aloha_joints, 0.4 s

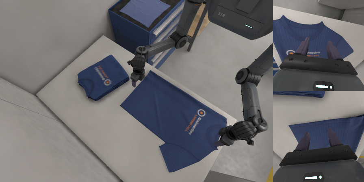R joints 10 -4 23 94 -50 -96 -63, 489 -311 111, 15 0 -99, -99 0 -15, 60. L joints 12 -4 26 93 -58 -97 -58, 488 316 111, 15 0 -99, 99 0 15, 60. Torso joints 557. Base. Camera 832 17 1029, -28 -29 -91, -63 78 -5
[0.208, -0.076, 0.453, 1.614, -1.015, -1.684, -1.010, 0.63, 0.183, -0.069, 0.402, 1.636, -0.871, -1.675, -1.107, 0.64, 0.557, 0.000, 0.000, 0.000]

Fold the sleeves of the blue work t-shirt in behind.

[0.391, 0.063, 0.297, 1.261, -0.907, -1.622, -0.968, 0.63, 0.373, 0.054, 0.262, 1.290, -0.777, -1.629, -1.064, 0.64, 0.557, 0.000, 0.000, 0.000]
